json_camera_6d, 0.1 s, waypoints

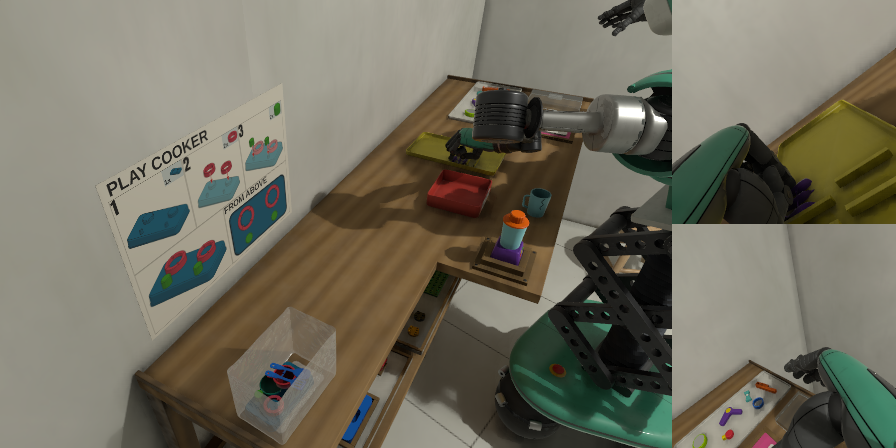R 800 -583 1358, -75 44 49, 10 -67 74, 96, tips 15 -12 123, 21 106 124, 4 106 125, -13 107 122, -28 104 102. L 331 -190 1319, -46 53 71, 74 67 -3, 0, tips 22 -44 81, 17 -48 125, 6 -43 74, -10 -40 66, -22 -39 60. Base. Camera 650, 0 -80 -60
{"right": {"position": [0.800, -0.583, 1.358], "rotation": [-0.652, -0.603, -0.459, 0.097, -0.667, 0.738], "gripper": 0.096, "thumb": [0.015, -0.012, 0.123], "index": [0.021, 0.106, 0.124], "middle": [0.004, 0.106, 0.125], "ring": [-0.013, 0.107, 0.122], "little": [-0.028, 0.104, 0.102]}, "left": {"position": [0.331, -0.190, 1.319], "rotation": [0.490, -0.515, 0.703, 0.742, 0.670, -0.027], "gripper": 0.000, "thumb": [0.022, -0.044, 0.081], "index": [0.017, -0.048, 0.125], "middle": [0.006, -0.043, 0.074], "ring": [-0.010, -0.040, 0.066], "little": [-0.022, -0.039, 0.060]}, "base": [0.000, 0.000, 0.000]}

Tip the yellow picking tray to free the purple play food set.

{"right": {"position": [0.800, -0.583, 1.359], "rotation": [-0.652, -0.603, -0.459, 0.097, -0.667, 0.738], "gripper": 0.096, "thumb": [0.015, -0.012, 0.123], "index": [0.021, 0.106, 0.124], "middle": [0.004, 0.106, 0.125], "ring": [-0.013, 0.107, 0.122], "little": [-0.028, 0.104, 0.102]}, "left": {"position": [0.331, -0.190, 1.318], "rotation": [0.492, -0.521, 0.697, 0.746, 0.665, -0.030], "gripper": 0.000, "thumb": [0.022, -0.045, 0.081], "index": [0.017, -0.049, 0.125], "middle": [0.006, -0.043, 0.075], "ring": [-0.010, -0.040, 0.067], "little": [-0.022, -0.039, 0.060]}, "base": [0.000, 0.000, 0.000]}
